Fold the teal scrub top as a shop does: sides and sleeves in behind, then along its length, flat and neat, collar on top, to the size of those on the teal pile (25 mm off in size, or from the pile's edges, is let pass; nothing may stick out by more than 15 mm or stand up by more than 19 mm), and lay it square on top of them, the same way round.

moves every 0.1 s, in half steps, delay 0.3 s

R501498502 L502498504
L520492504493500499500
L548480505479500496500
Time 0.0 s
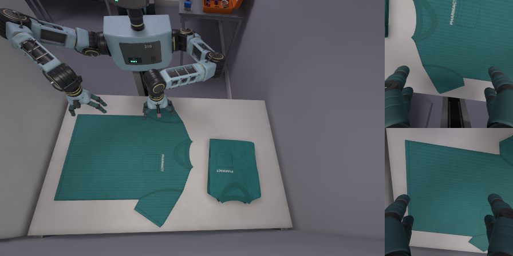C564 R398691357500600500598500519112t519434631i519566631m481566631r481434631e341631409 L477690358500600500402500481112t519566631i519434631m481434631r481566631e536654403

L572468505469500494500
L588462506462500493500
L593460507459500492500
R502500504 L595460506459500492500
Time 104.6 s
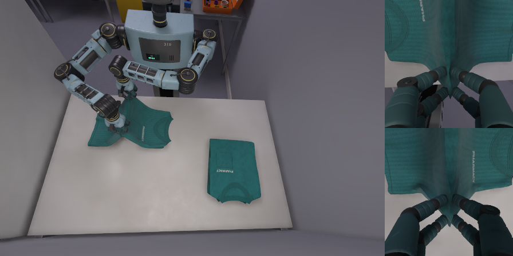C564 R429715346500600500600500496002t518492631i519511631m481510632r481492631e372678394 L431715397500600500400500504002t519508630i519490630m481493631r481511630e507663387

R501434502e501440497 L503434503e500440500
R501442502e502446499 L503444503e500446500
R501442502e502444499 L503444501e500444500
R503440501e502442499 L503440501e498442501
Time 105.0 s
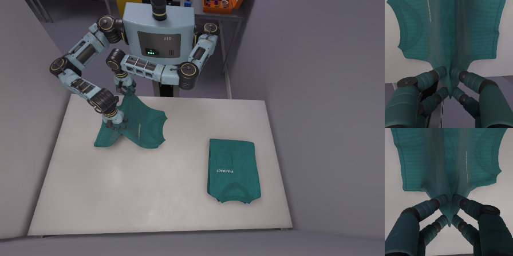C564 R429705346500600500600500496002t518492631i519511631m481510632r481492631e372668394 L431705397500600500400500504002t519508630i519490630m481493631r481511630e507653387

R503438503e502440499 L502438504e498440501
R503438503e502440499 L502438504e498440501
R502438504e502440499 L502440504e500440500
R502440504e502440499 L503440503e500440500
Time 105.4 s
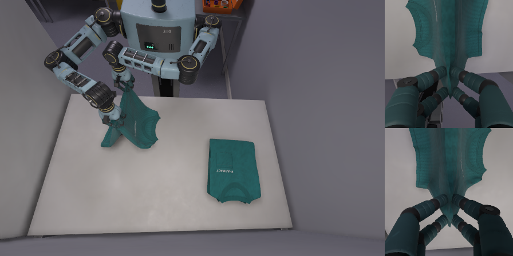C564 R429695346500600500600500496002t518492631i519511631m481510632r481492631e373659393 L431695397500600500400500504002t519508630i519490630m481493631r481511630e507644387

R501446502e500442500 L503446503e500444500
R503458501e500450500 L503458501e500452500
R503474501 L503474501
R502486504
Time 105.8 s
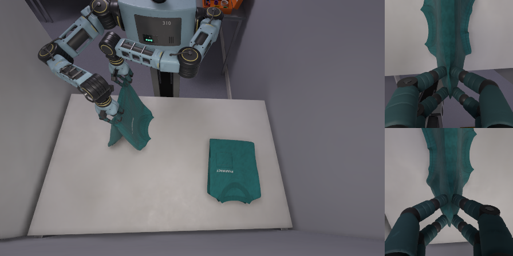C564 R429686346500600500600500496002t518492631i519511631m481510632r481492631e372649394 L431686397500600500400500504002t519508630i519490630m481493631r481511630e507634387

hold
L502496504
hold
hold
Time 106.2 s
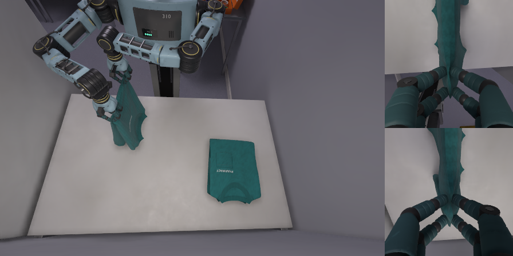C564 R429682346500600500600500496002t518492631i519511631m481510632r481492631e372645394 L431682397500600500400500504002t519508630i519490630m481493631r481511630e507630387

hold
R503486501501502502500 L503486503498502501500
R504474500e505480491 L503476503
R505462502e502466490 L503464503
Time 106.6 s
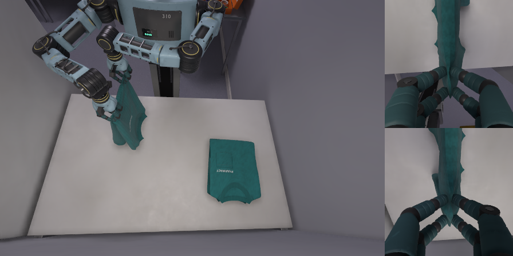C564 R429682346500600500600500496002t518492631i519511631m481510632r481492631e372645394 L431682397500600500400500504002t519508630i519490630m481493631r481511630e507630387

R503454503e499458492 L503456503
R502448504e494454496 L502448504
R502446504e498450495 L502446504e497464503
R503446503e498450495 L502446504e495456504
